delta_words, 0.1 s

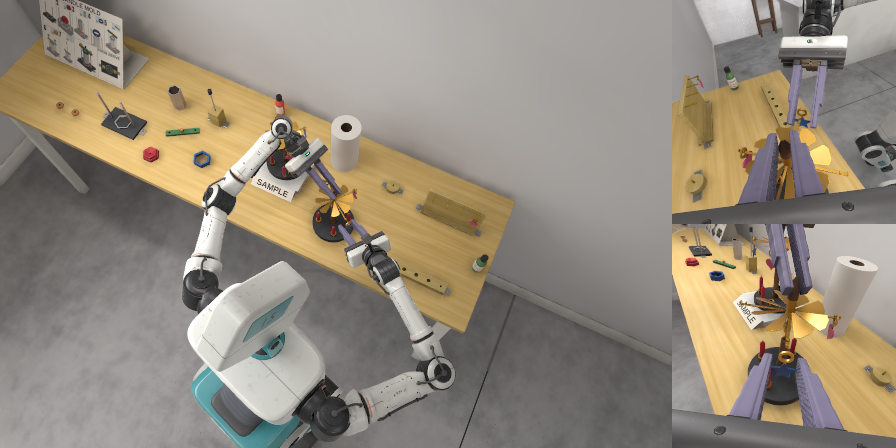R 66 1475 655, -39 53 75, 89 0 45, 32. L 23 1410 741, 61 56 -55, -67 0 -74, 16. Base. Camera 1642, 2 91 41, 100 -2 0

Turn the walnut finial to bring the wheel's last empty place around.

R right 0 close 10 L right 0 close 7 B500500500
